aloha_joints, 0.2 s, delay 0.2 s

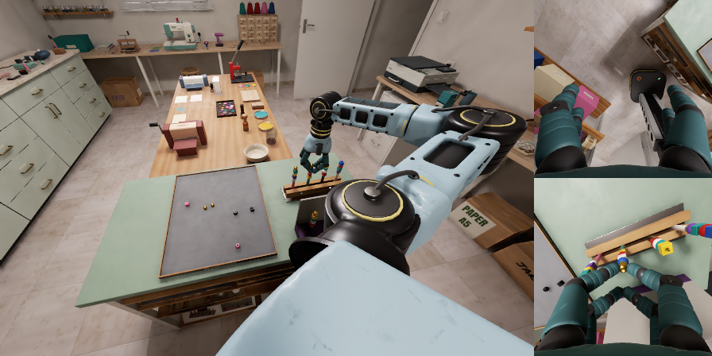R joints 78 118 -88 107 -86 81 -39, 258 -568 157, -2 3 -100, -88 -48 0, 7, tips 18 -11 130, 19 12 130, -19 6 128, -19 -6 128. L joints 123 70 -96 109 -71 110 -49, 403 318 359, 0 0 -100, 0 -100 0, 112, tips 19 66 131, 19 -66 131, -19 -66 131, -19 66 131. Torso joints 738. Base. Head -54 46. Camera 99 -67 619, 40 -57 -72, -81 -58 0
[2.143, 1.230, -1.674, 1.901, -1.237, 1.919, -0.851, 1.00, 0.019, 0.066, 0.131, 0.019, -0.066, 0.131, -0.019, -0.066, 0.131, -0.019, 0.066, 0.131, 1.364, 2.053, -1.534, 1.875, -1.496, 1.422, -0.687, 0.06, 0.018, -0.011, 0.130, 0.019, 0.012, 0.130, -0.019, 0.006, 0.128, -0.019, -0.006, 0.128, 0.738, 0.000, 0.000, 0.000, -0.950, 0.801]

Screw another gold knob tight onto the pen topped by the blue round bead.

[2.144, 1.230, -1.673, 1.901, -1.237, 1.920, -0.851, 1.00, 0.019, 0.066, 0.131, 0.019, -0.066, 0.131, -0.019, -0.066, 0.131, -0.019, 0.066, 0.131, 1.349, 2.018, -1.516, 1.852, -1.486, 1.387, 0.366, 0.00, 0.018, -0.005, 0.127, 0.019, 0.000, 0.125, -0.019, 0.000, 0.125, -0.019, 0.000, 0.125, 0.738, 0.000, 0.000, 0.000, -0.949, 0.801]
